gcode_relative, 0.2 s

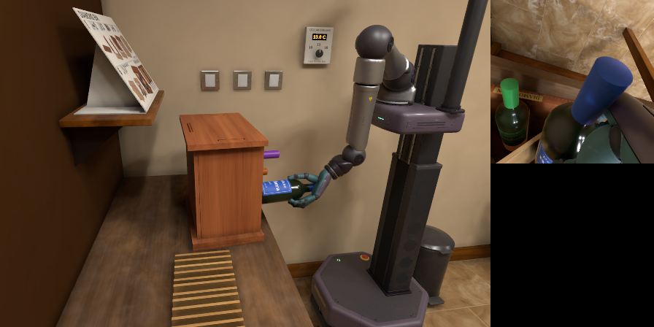R 505 168 150, 97 -24 -7, -1 26 -96, 67, tips 16 12 125, 22 94 125, 4 94 125, -12 85 121, -27 87 109. Base. Camera 843 1122 631, -16 -92 -37, -99 17 2

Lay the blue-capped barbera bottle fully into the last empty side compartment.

G91 G1 X30.7 Y3.0 Z-1.3 A0.0 B0.0 C0.0 S52.2
